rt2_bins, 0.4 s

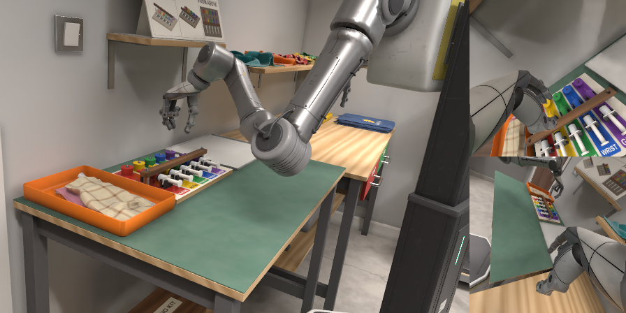R 408 -222 229, 0 0 -100, 34 94 0, 47, tips 12 8 134, 16 94 136, 7 47 81, -11 43 71. L 513 411 163, 1 -1 -100, -94 -33 0, 40, tips 14 -23 134, 25 -79 136, 7 -79 135, -11 -44 71. Base. Camera -400 1083 434, 68 -68 -29, -68 -73 11

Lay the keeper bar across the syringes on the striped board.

0 129 128 127 128 128 128 140 128 128 128 128 128 128 128 128 128 128 128 128 129 128 127 128 128 128 157 128 128 128 128 128 128 128 128 128 128 128 128 99 128 128
